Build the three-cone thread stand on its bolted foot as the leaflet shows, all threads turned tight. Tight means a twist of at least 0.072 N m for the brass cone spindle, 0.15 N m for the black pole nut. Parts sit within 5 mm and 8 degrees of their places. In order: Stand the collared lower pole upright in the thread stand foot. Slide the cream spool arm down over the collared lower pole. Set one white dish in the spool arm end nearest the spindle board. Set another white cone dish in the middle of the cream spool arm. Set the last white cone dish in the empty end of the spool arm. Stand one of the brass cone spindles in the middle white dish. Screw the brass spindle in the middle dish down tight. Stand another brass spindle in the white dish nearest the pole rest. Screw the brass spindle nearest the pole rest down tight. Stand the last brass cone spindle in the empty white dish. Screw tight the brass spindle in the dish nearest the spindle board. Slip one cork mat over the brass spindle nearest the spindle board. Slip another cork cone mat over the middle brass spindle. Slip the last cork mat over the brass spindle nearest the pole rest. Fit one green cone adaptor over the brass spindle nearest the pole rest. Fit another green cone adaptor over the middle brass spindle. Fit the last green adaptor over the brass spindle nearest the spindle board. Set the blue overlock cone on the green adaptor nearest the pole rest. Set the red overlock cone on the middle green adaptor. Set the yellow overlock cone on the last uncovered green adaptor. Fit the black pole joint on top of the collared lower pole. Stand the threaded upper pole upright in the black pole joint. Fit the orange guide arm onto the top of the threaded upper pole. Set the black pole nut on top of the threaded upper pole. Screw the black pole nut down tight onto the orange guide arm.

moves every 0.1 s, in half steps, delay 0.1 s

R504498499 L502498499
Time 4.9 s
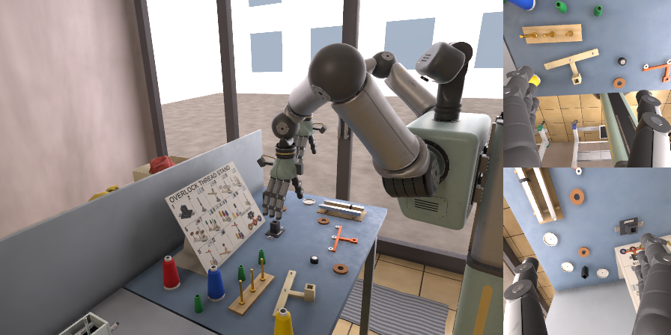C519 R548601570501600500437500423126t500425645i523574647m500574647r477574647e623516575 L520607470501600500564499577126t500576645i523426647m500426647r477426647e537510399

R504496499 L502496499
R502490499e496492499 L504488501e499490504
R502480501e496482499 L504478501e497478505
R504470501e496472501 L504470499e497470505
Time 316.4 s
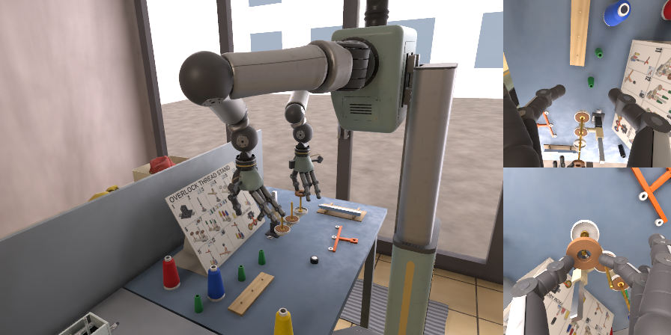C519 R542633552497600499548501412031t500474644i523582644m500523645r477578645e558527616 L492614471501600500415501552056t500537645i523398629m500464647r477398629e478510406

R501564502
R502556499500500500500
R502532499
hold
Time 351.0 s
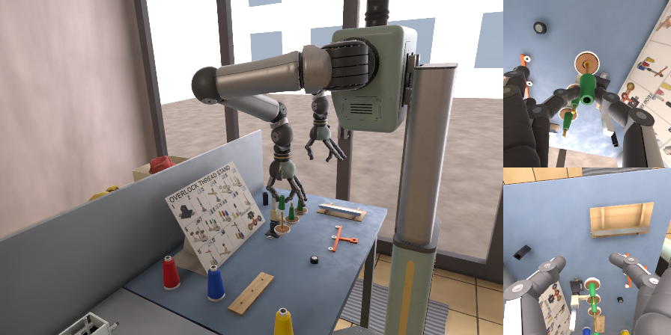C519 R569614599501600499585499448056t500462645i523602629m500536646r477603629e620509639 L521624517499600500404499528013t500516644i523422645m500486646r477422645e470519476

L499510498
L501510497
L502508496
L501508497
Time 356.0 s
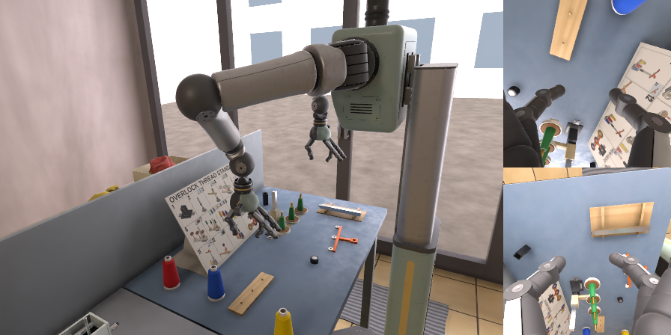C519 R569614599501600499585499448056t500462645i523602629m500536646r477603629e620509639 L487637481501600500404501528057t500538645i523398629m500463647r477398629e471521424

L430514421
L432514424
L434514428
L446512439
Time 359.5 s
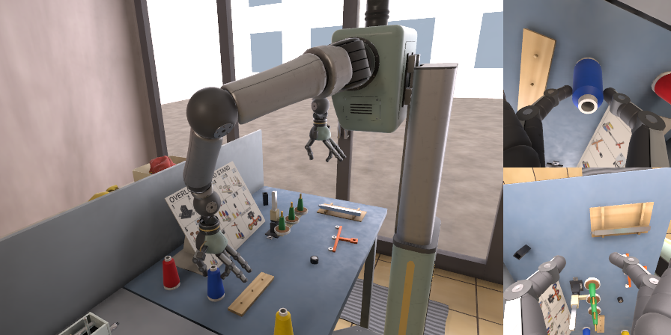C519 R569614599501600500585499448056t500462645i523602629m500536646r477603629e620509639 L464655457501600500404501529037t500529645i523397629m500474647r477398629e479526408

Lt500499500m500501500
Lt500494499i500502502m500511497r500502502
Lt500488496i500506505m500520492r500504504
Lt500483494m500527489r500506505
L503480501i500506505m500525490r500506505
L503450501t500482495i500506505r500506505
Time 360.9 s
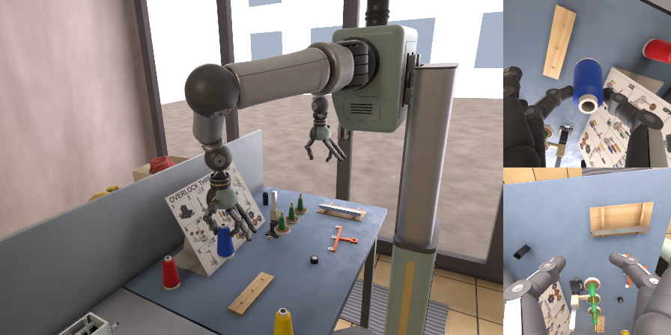C519 R569614599501600500585499448056t500462645i523602629m500536646r477603629e620509639 L475624469501600500404500529032t500527644i523415642m500477646r477414641e479516405

L568480580e458500585
L566482581e459498593
L565482579e466504601
L568480580e471506605
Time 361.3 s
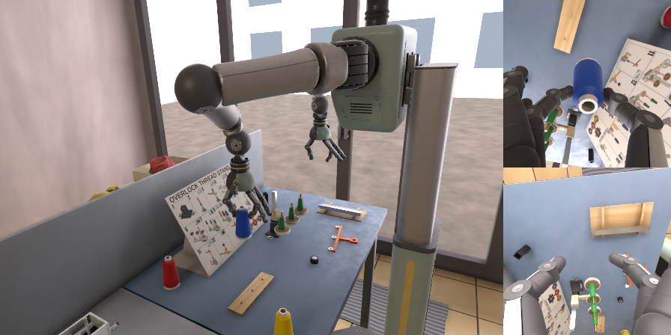C519 R569614599501600500585499448056t500462645i523602629m500536646r477603629e620509639 L488619486501600500404501529032t500527644i523421644m500477646r477418644e471516422

L568480580502500499500e479500611
L566480581503500501500e485478624
L566482581i500502501e493480626
L567480578e503474627
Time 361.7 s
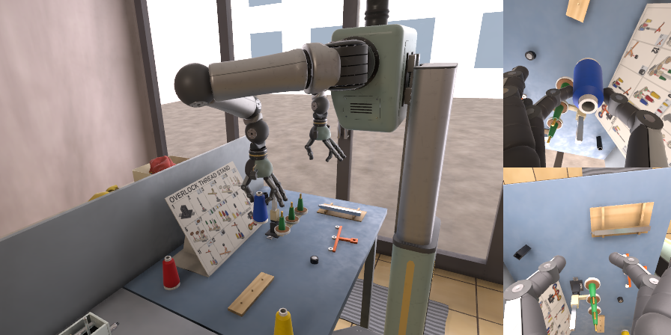C519 R569614599501600500585499448056t500462645i523602629m500536646r477603629e620509639 L503616504500600500404500529032t500527644i523421645m500477646r477418644e466515447

L567480578e515470627
L564480578e523480617
L567480578502500499500e532486609
L568480576e540470607
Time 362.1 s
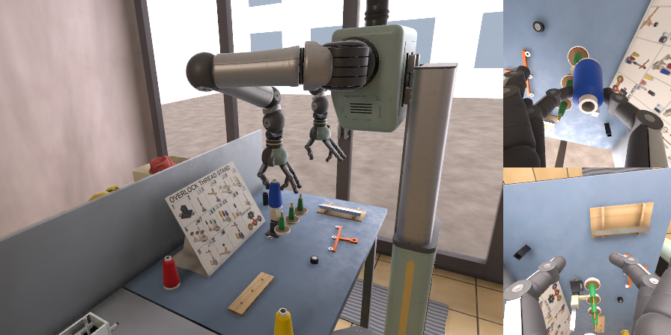C519 R569614599501600499585499448056t500462645i523602629m500536646r477603629e620509639 L517612521500600500404500529032t500527644i523422645m500477646r477418644e469509475

L567478578e547468603
L564480578
L565484575
L564488573503500501500
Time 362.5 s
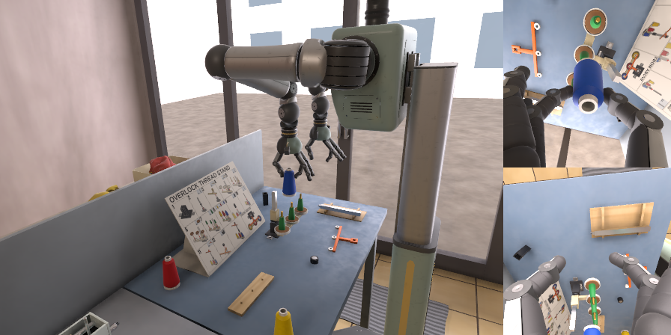C519 R569614599501600499585499448056t500462645i523602629m500536646r477603629e620508639 L531608539500600500404500529032t500527644i523422645m500477646r477418644e479505498

L552506557
L530530533
L512536512
L503518501
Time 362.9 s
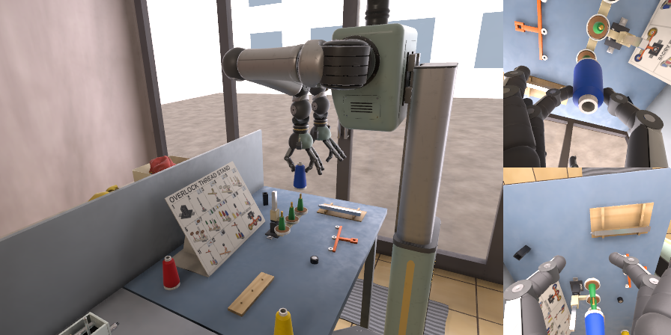C519 R569614599501600499585499448056t500462645i523602629m500536646r477603629e620508639 L542610552500600501404499529032t500527644i523422645m500477646r477418644e489508511

hold
hold
hold
hold
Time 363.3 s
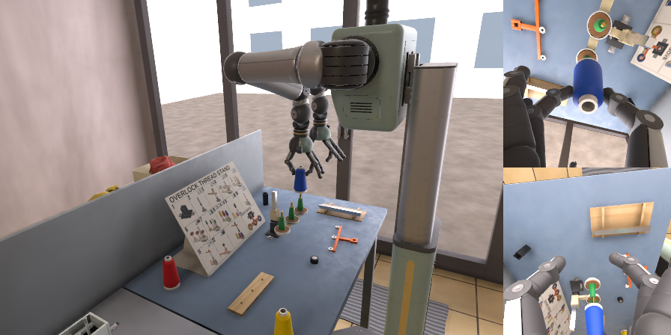C519 R569614599501600499585499448056t500462645i523602629m500536646r477603629e620508639 L542612552500600501404499529032t500527644i523422645m500477646r477418644e489510511

L501512497
L501530497
L501542497
L501548497e510528508
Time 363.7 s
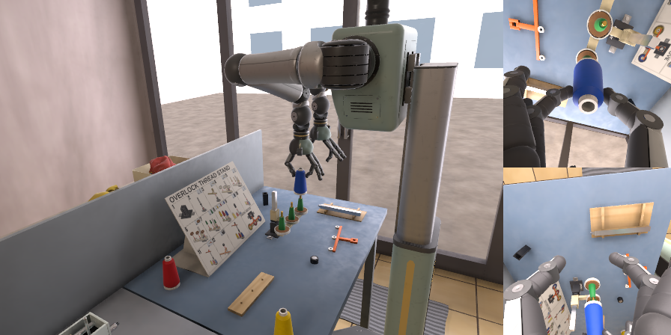C519 R569614599501600499585499448056t500462645i523602629m500536646r477603629e620508639 L543616552500600501404499529032t500527644i523422645m500477646r477418644e490512512

L501552497e509528506
L501552497
L499542498
L501536497
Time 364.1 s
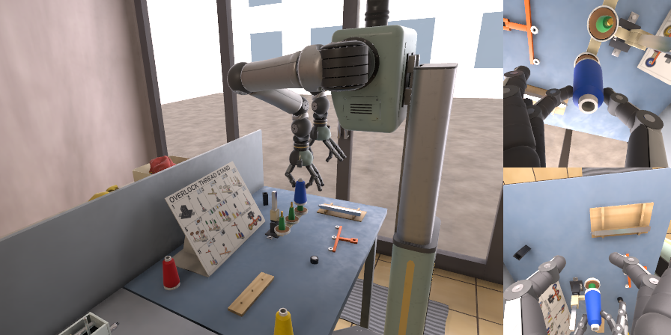C519 R569614599501600499585499448056t500462645i523602629m500536646r477603629e620509639 L543627552500600501404499529032t500527644i523422645m500477646r477418644e491519513

L501526497
L501516497
hold
L501500497
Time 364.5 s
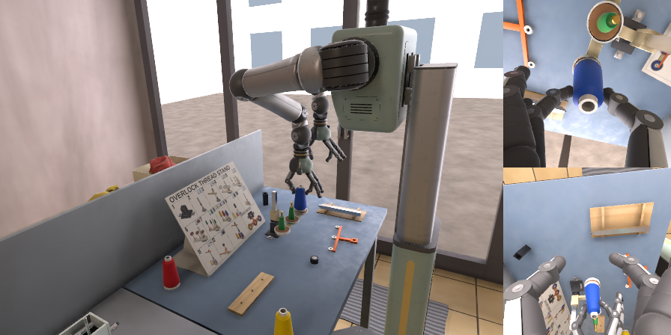C519 R569614599501600499585499448056t500462645i523602629m500536646r477603629e620509639 L542633553500600501404499529032t500527644i523422645m500477646r477418644e492523513

hold
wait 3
L500498496
hold
hold
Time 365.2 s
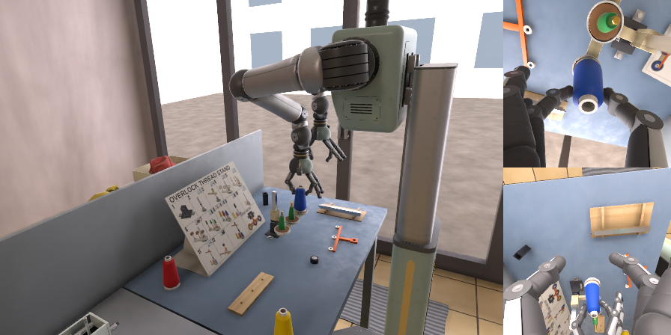C519 R569614599501600499585499448056t500462645i523602629m500536646r477603629e620509639 L542634553500600501404500529032t500527644i523422645m500477646r477418644e492523513

hold
L501500497t500491498m500513496
Lt500501500m500501500
Lm500499500
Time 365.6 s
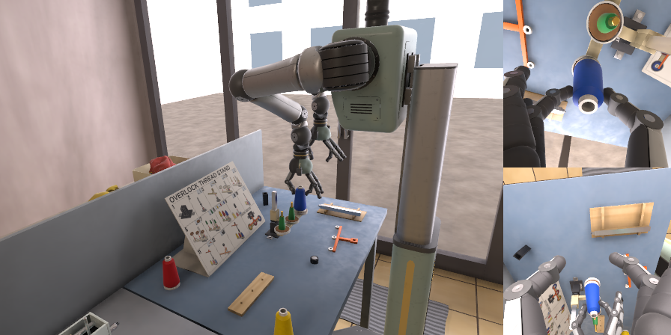C519 R569614599501600499585499448056t500462645i523602629m500536646r477603629e620509639 L542634553500600501404500529033t500527645i523422645m500476646r477418644e492523513

Lt500501500
Lm500500499
Lt500501500m500500499
Lt500505500i500498499m500496500r500499499
L501492494t500510500i500487493m500490500r500489493
L500466493t500511500i500486492m500489500r500488492
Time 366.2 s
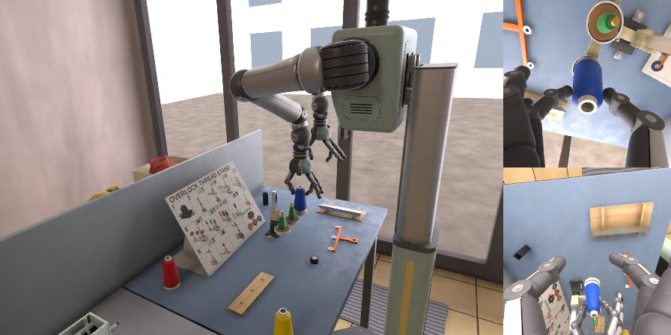C519 R569614599501600499585499448056t500462645i523602629m500536646r477603629e620509639 L542634552500600501404499529039t500530645i523422645m500473646r477418644e492523513

L494440490t500507500i500486492m500492500r500487491
L472448466500498500500t500503500i500487491r500488491
L448470438500496500500i500489492r500491493
L432494424500494500500i500493494r500494495e442480428
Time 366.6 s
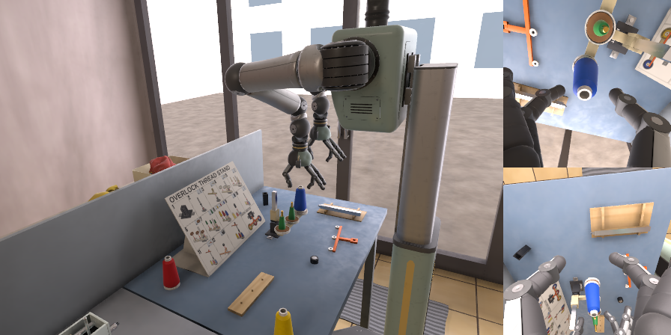C519 R569614599501600499585499448056t500462645i523602629m500536646r477603629e620509639 L540625549500600502404499528057t500538645i523405636m500463646r477404634e488517509

L426508421500494500500i500496496
L429514419498496501500i500498498
L430514421498496501500i500496496r500499499
L428514422500494500500i500496496
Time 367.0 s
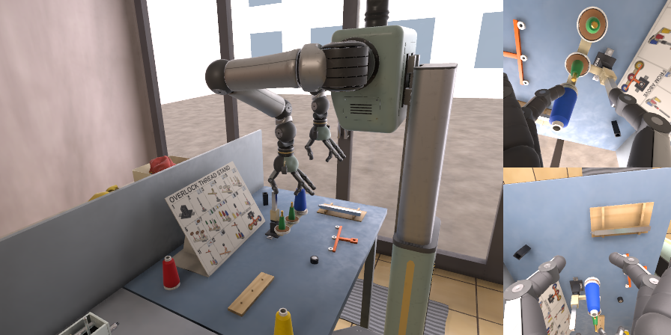C519 R569614599501600499585499448056t500462645i523602629m500536646r477603629e620509639 L524625533500600501403499524058t500538645i523401632m500463646r477398630e476515492

L426514421500494500500e466492403
L424516422500494500500i500496496e471486403
L424516427500494500500i500496496e477502394
L421514429500494500500e485516385
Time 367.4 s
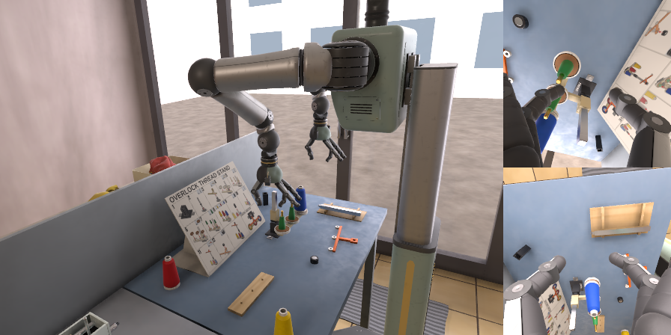C519 R569614599501600499585499448056t500462645i523602629m500536646r477603629e620509639 L508629517500600501402500520058t500538645i523401632m500463646r477398629e468513471

L418514428498494501500e493516389
L416514432498496501500e502518396
L415514438499494498500
L414514440500494500500
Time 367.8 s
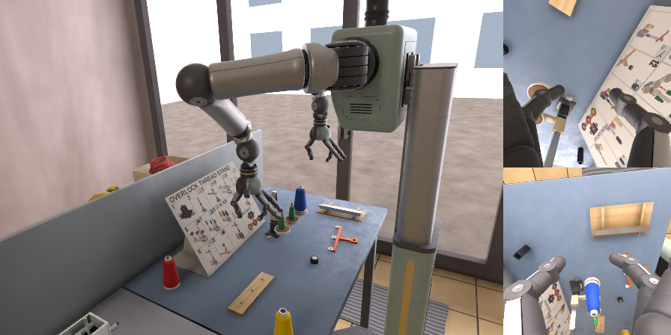C519 R569614599501600499585499448056t500462645i523602629m500536646r477603629e620509639 L490632502500600501401500516058t500538645i523401632m500463646r477398629e466516446

L410514442500494500500e512506439
L408514446500494500500e512512448
L409514451500494500500e511510460
L405514453500494500500e507506477
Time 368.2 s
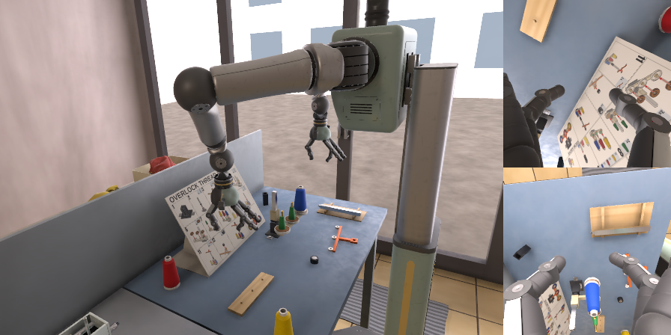C519 R569614599501600499585499448056t500462645i523602629m500536646r477603629e620509639 L470636490501600501401501511058t500538645i523401632m500463646r477398629e469518431

L406512454498494501500e501502494
L407512456499494503500e500502500
L407512459501496502500
L406512457500496500500
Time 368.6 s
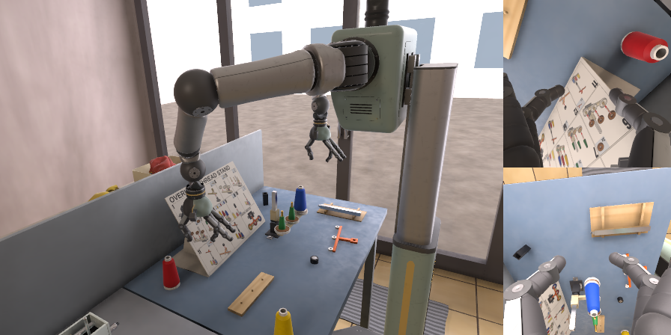C519 R569614599501600500585499448056t500462645i523602629m500536646r477603629e620509639 L449639481501600500400501507058t500538645i523401632m500463646r477398629e470518427

L408512458500494500500
L425510466
L445506475499496503500
L472502485
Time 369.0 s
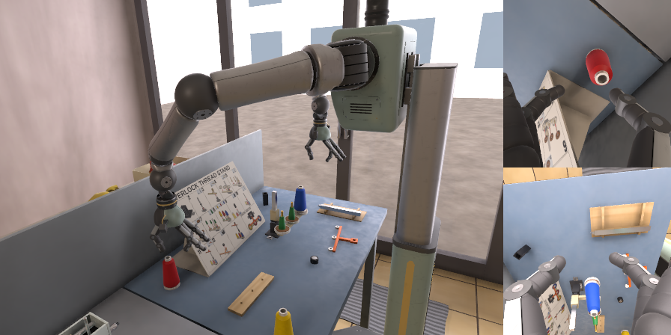C519 R569614599501600500585499448056t500462645i523602629m500536646r477603629e620509639 L430642473502600501400502504058t500538645i523401632m500463646r477398629e469521431

hold
L502498499
hold
L502502499
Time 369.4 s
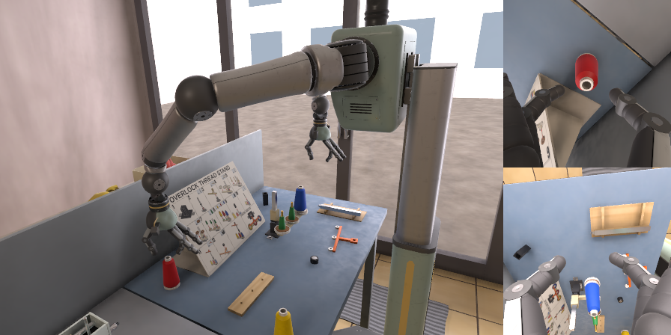C519 R569614599501600500585499448056t500462645i523602629m500536646r477603629e620509639 L426643471501600500400501503058t500538645i523401632m500463646r477398629e469522432

L502518496
L504534495502500499500
L505540497
L503536498
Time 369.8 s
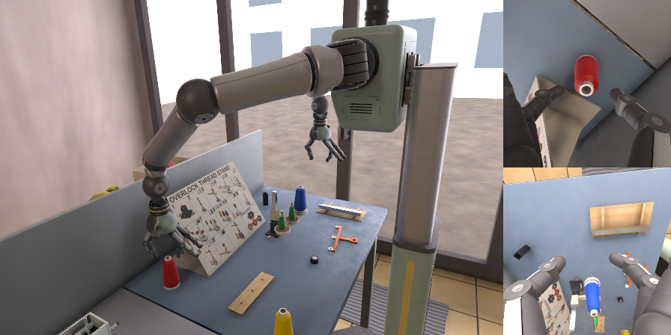C519 R569614599501600499585499448056t500462645i523602629m500536646r477603629e620509639 L426647470501600500400501503058t500538645i523401632m500463646r477398629e469524434

L502532499
L502528499
L503518501
hold
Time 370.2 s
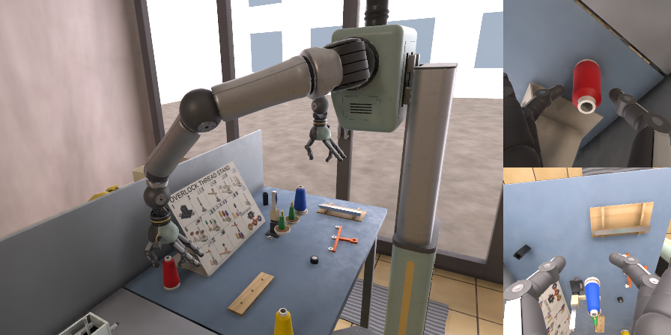C519 R569614599501600500585499448056t500462645i523602629m500536646r477603629e620509639 L426654470501600501400501503058t500538645i523401632m500463646r477398629e469530437

hold
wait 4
L504498500
hold
hold
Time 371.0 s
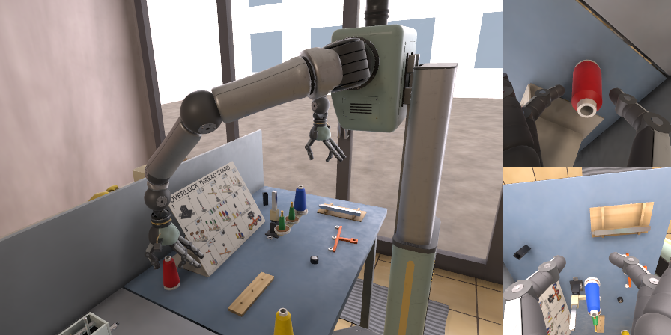C519 R569614599501600499585499448056t500462645i523602629m500536646r477603629e620509639 L426655470501600501400501503058t500538645i523401632m500463646r477398629e470530437

hold
Lt500497500i500497497m500503500
Lt500495500m500505500
hold
Lt500495500i500496496m500505500
L502498499t500495500m500505500
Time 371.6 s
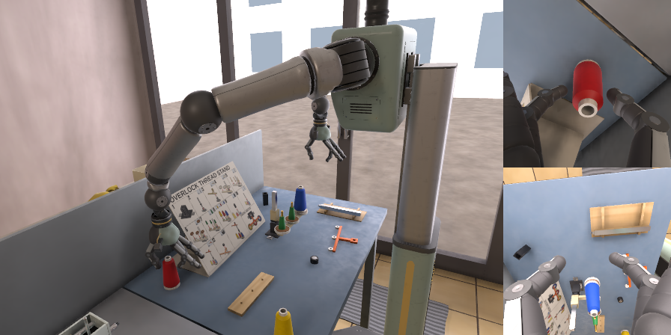C519 R569614599501600499585499448056t500462645i523602629m500536646r477603629e620509639 L426655470501600501400501503050t500535645i523402633m500467646r477398629e470530437

Lt500495500
Lt500495500m500504500
Lt500495500m500504500
Lt500495500m500504500
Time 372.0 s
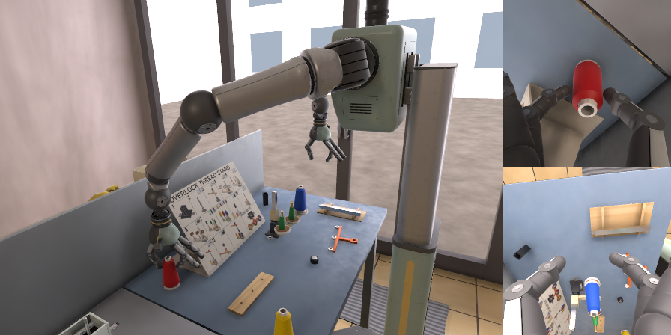C519 R569614599501600500585499448056t500462645i523602629m500536646r477603629e620509639 L426655470501600501400501503040t500530645i523402633m500472646r477398629e470530437

Lt500495500m500504500
Lt500499500m500501500
Lt500494498i500497497m500511497r500502502
Lt500487496i500501500m500520493r500505504
Lt500483494i500503503m500526490r500506505
L502480499i500504503r500506505
L503450501t500483494i500504503m500525491r500506505
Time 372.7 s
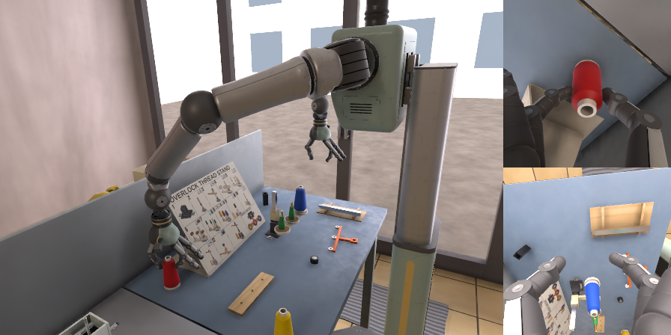C519 R569614599501600500585499448056t500462645i523602629m500536646r477603629e620509639 L426655470501600501400501503033t500526645i523405636m500475646r477401632e470530437

L508422502i500504503r500507505e497446469
L522406505i500505503r500507504e497436464
L540408511i500503502r500507504
L561420519r500507504
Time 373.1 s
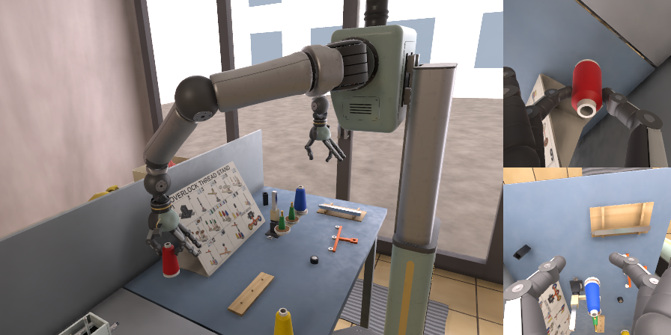C519 R569614599501600500585499448056t500462645i523602629m500536646r477603629e620509639 L428641471501600501400501503033t500526644i523410639m500475646r477409638e469520430

L578438524500500500500i500503502r500507504
L588458528i500502501r500507504
L593472529r500507503
L597478532
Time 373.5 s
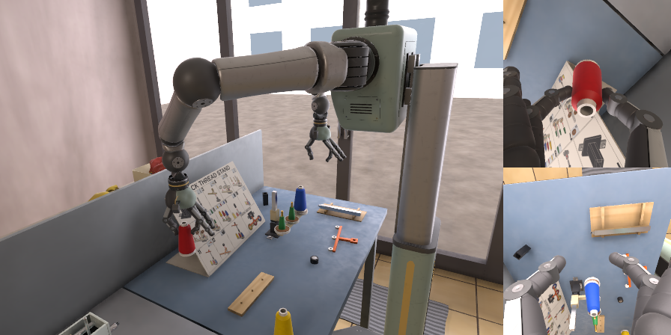C519 R569614599501600500585499448056t500462645i523602629m500536646r477603629e620509639 L444627476500600501400500503033t500526644i523413641m500475646r477417643e472512420

L598480533i500502501r500503502
L599480535e493492516
L597480539i500503502
L594480543
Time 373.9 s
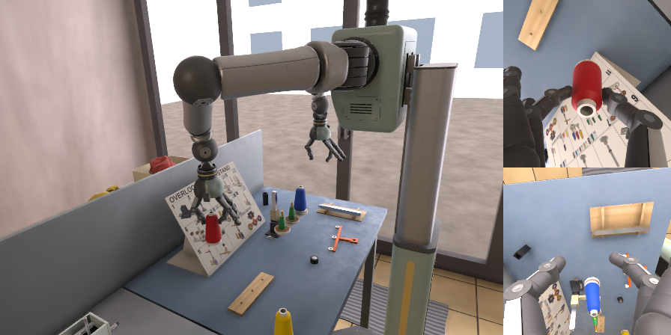C519 R569614599501600500585499448056t500462645i523602629m500536646r477603629e620509639 L465623483500600501400500502033t500526644i523415642m500475646r477422645e472511420

L592480547500500500500
L589480549
L587480554i500499499e483500579
L587480557e484498592
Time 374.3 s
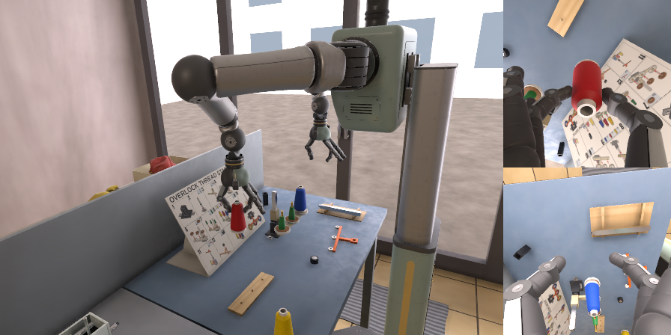C519 R569614599501600500585499448056t500462645i523602629m500536646r477603629e620509639 L484618493500600501400500503033t500526644i523416643m500475646r477422645e469511429

L585480562e487500602
L579480564i500502501e495502606
L577478568e501496612
L576478570e509492617
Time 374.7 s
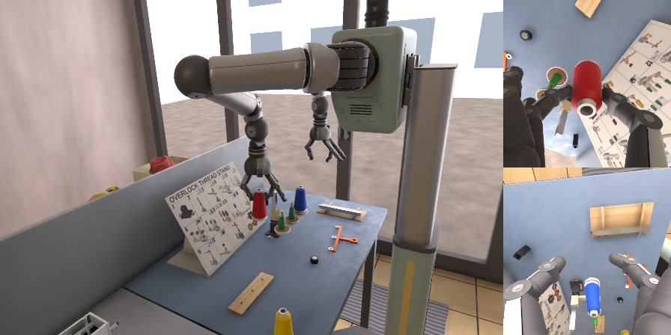C519 R569614599501600499585499448056t500462645i523602629m500536646r477603629e620509639 L502614506500600500400500503033t500526644i523416642m500475646r477422646e466511451

L575480569e520476624
L574478570e530474620
L574480570e534484608
L572482568e541480601
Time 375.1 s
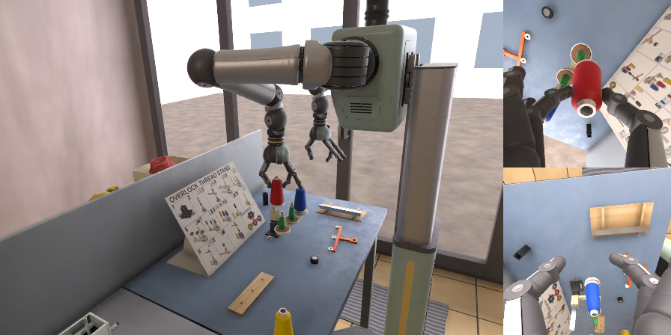C519 R569614599501600499585499448056t500462645i523602629m500536646r477603629e620509639 L519610521499600500400499503033t500526644i523418644m500475646r477422646e470507477

L560496555e542478587
L538520535e530502557
L517526516
L506516501
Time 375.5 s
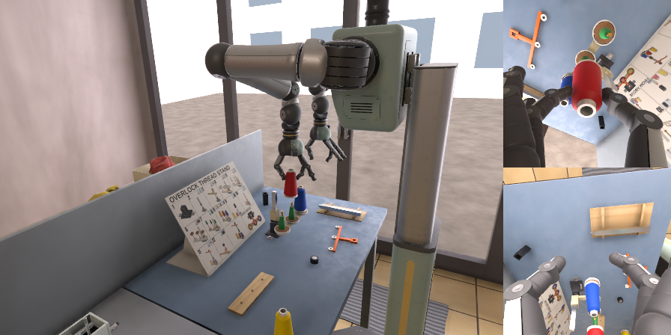C519 R569614599501600499585499448056t500462645i523602629m500536646r477603629e620509639 L531610534499600500400499503033t500526644i523418644m500475646r477422646e478504496

hold
hold
hold
L501510494503500501500
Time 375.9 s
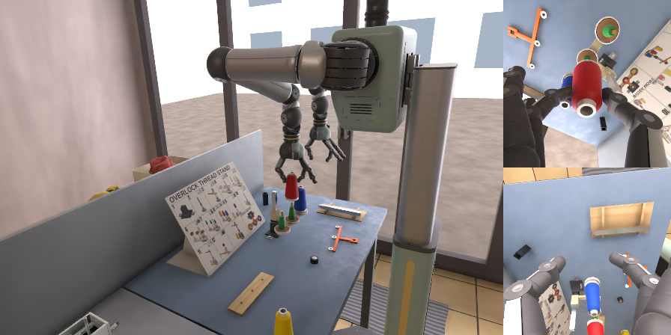C519 R569614599501600499585499448056t500462645i523602629m500536646r477603629e620509639 L531612534500600500400500503033t500526644i523418644m500475646r477422646e479506497

L499524491504500502500
L496540490
L497550495
L500554496
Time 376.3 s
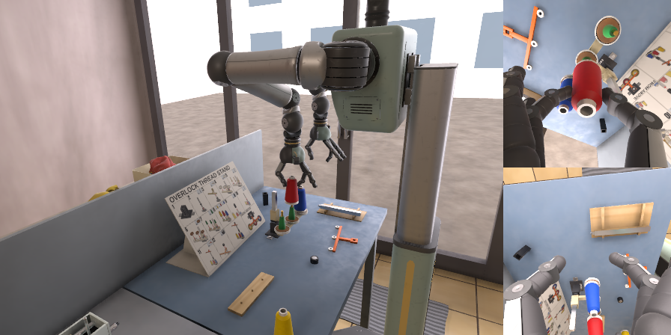C519 R569614599501600499585499448056t500462645i523602629m500536646r477603629e620509639 L531618533499600502400499503033t500526644i523418644m500475646r477422646e478510497

L498554497
L501548497
L501540497
L501528497e504516502
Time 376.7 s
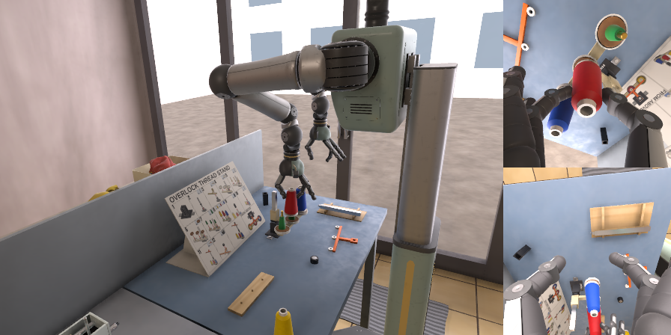C519 R569614599501600499585499448056t500462645i523602629m500536646r477603629e620509639 L531629533499600502400499502033t500526644i523418644m500475646r477422646e479519497

L501518497e501506502
L501508497
hold
L500500496
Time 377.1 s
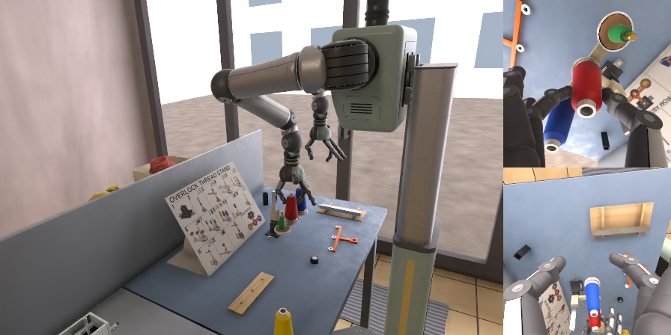C519 R569614599501600499585499448056t500462645i523602629m500536646r477603629e620509639 L531634534499600502400499502033t500526644i523418644m500475646r477422646e480522498

hold
Lt500487496i500501500m500519494
L500500496500502500500t500496499m500507499
Lt500501500i500499500m500500501
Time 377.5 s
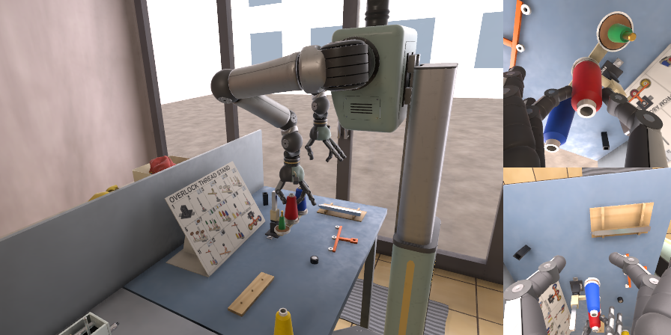C519 R569614599501600499585499448056t500462645i523602629m500536646r477603629e620509639 L531634534499600502400499503033t500526644i523418644m500475646r477422646e480522498

L501500497i500499500m500499500
L501500497500498500500t500501500
Lt500501500m500500499
L501500497501500502500t500503500m500498500
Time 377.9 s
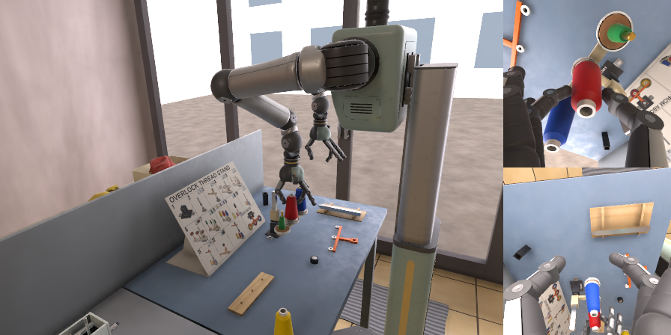C519 R569614599501600499585499448056t500462645i523602629m500536646r477603629e620509639 L531634534499600502400499503037t500527644i523418644m500473646r477422646e480522498

Lt500508500i500493496m500493500r500492496
L501494497500500500500t500509500i500489493m500491500r500486492
L501474497t500507500i500489493m500494500r500483489
L502450496i500491493r500484489
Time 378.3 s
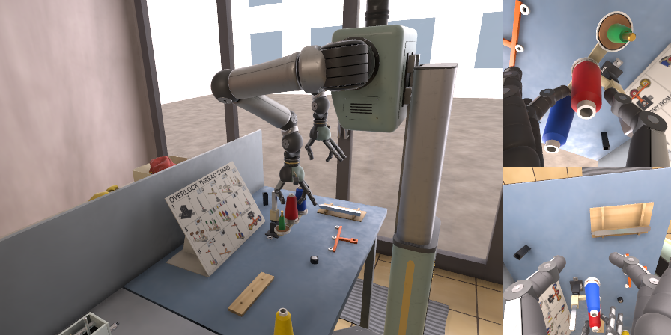C519 R569614599501600499585499448056t500462645i523602629m500536646r477603629e620509639 L531634533499600502400499503048t500533644i523412641m500467646r477416642e480522498

L502434496i500491493r500488491
L502426496i500492493
L502436496i500493495r500496497
L501452497
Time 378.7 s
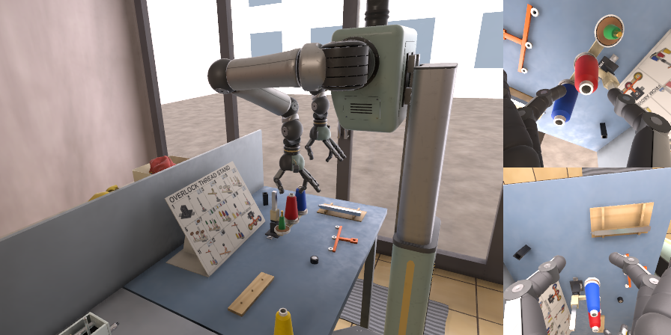C519 R569614599501600499585499448056t500462645i523602629m500536646r477603629e620509639 L531621533499600502400499503054t500537644i523401633m500465646r477400631e478513497

L501474497r500499499e500478500
Le501490502
Li500499499
Lr500497498
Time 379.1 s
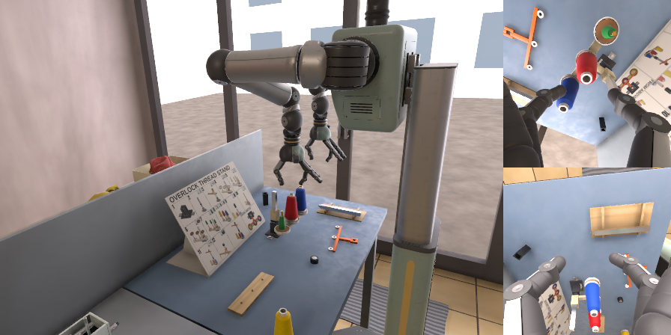C519 R569614599501600499585499448056t500462645i523602629m500536646r477603629e620509639 L531615533499600502400499503054t500537644i523399630m500465646r477399631e478508496

L501498497
Li500498498r500498498
B497502500
B488507500
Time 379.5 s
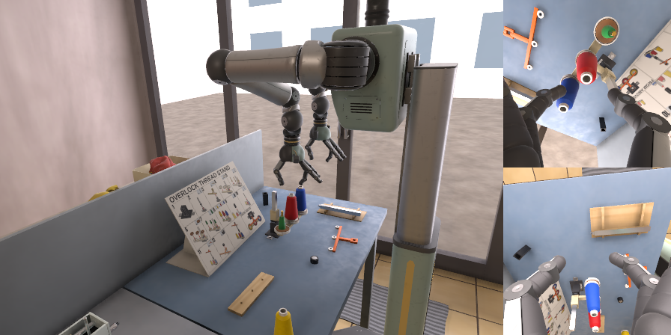C519 R569614599501600499585499448056t500462645i523602629m500536646r477603629e620509639 L531615533499600502400499503054t500537644i523399631m500465646r477398629e478508496

B475513500
B464520500
L509496488503500501500 B454525500
L507496489 B449528500
